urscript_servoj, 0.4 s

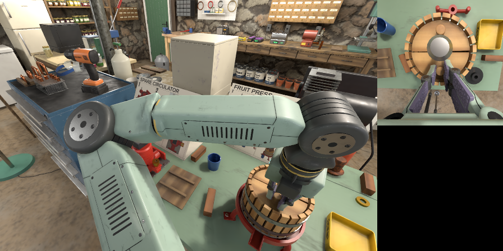R joints -62 109 56 137 64 93 -69, 528 -78 194, 20 -5 -98, -23 -97 0, 16. Torso joints 597. Base. Camera 237 33 563, 75 31 -58, 38 -92 0
servoj([-1.0848, 1.8977, 0.9808, 2.3956, 1.1147, 1.6193, -1.2048])
rq_move(221)
set_torso([0.597])
set_base([0.000, 0.000, 0.0000])

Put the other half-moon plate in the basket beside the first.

servoj([-1.0852, 1.8937, 0.9823, 2.3973, 1.1174, 1.6187, -1.1958])
rq_move(189)
